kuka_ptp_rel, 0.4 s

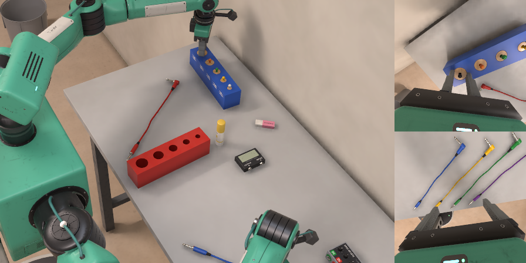R joints 104 88 -92 120 -84 100 -148, 425 -474 965, 0 0 -100, 0 -100 0, 110. L joints 87 36 -85 53 86 -91 -23, 766 382 880, -1 0 -100, -64 -77 1, 28. Torso joints 542. Base. Camera -81 -957 2205, 36 57 -74, 87 -50 4

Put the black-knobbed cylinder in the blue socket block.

R: PTP_REL {A1 0.00, A2 0.06, A3 0.01, A4 0.04, A5 0.00, A6 -0.01, A7 -0.02}
L: PTP_REL {A1 0.97, A2 0.05, A3 0.41, A4 0.11, A5 0.02, A6 -1.25, A7 0.05}
L: GRIP(28.5)
